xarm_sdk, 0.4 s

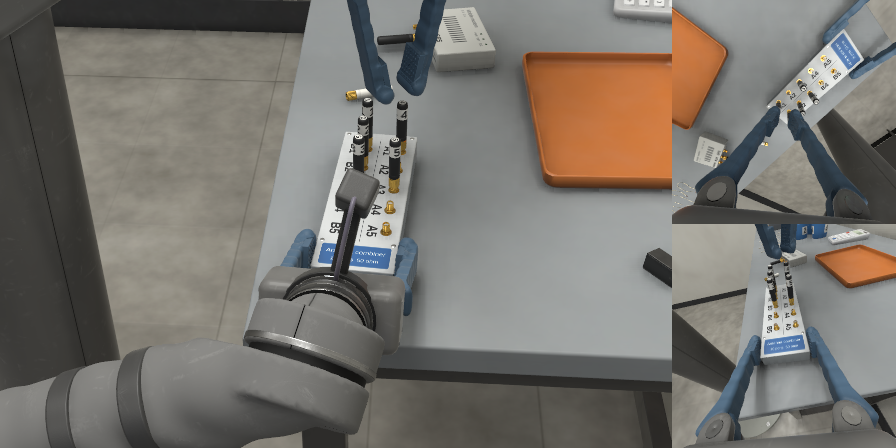R 404 -22 24, -28 86 -42, 95 31 0, 69. L 375 120 109, 0 0 -100, -61 -79 0, 14. Camera 694 -627 604, -35 69 -63, 90 45 -1
right.set_servo_cartesian([403.6, -22.0, 23.8, -179.8, -65.1, 107.9])
right.set_gripper_position(472)
left.set_servo_cartesian([375.3, 120.2, 109.1, 179.8, -0.1, -37.8])
left.set_gripper_position(97)

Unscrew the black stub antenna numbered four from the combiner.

right.set_servo_cartesian([403.7, -21.9, 23.7, -179.9, -65.0, 108.0])
right.set_gripper_position(405)
left.set_servo_cartesian([377.9, 130.7, 82.8, 180.1, 0.1, -37.9])
